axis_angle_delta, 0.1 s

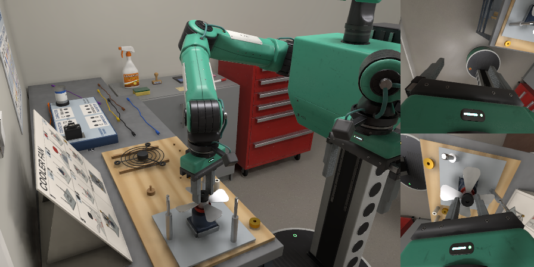R 609 91 126, 0 0 -100, 94 35 0, 37. L 436 356 264, 0 0 -100, 0 -100 0, 110. Base. Camera 903 649 605, -41 -80 -44, -89 45 1

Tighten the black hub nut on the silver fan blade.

right position: 0.1 0.0 0.0; rotation: 0.02 0.00 1.00 28.1
left position: 0.0 0.0 0.0; rotation: 0.91 0.42 0.01 0.1
base: 0.0 0.0 0.0
